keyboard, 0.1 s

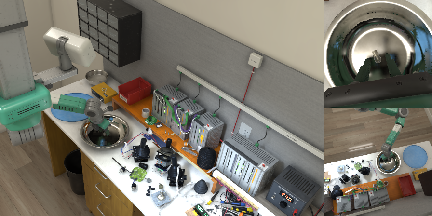R -219 1253 1317, 19 95 27, 82 0 -58, 40. Camera 2050, 5 63 78, 100 -8 0

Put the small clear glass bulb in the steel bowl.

> a3 r17 s3
